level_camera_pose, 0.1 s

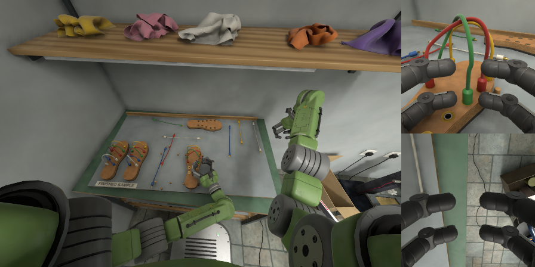R 457 603 458, 0 100 1, 100 0 -6, 21, tips 18 -18 131, 18 18 131, -18 19 131, -18 -19 131. L -9 661 333, -44 4 90, 90 2 44, 22, tips 19 19 130, 18 -19 130, -18 -19 131, -18 19 131. Base. Camera 733, 0 78 62, 100 0 0
R614651365500600501600500494021t500500500i500500500m500500500r500500500 L498665333456504590590502544022t500500500i500500500m500500500r500500500 B500500500

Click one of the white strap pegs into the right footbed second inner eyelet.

R604658365500600500600500494021t500499500i500501500m500501500r500499500 L500660329455505589589501545022i500499500
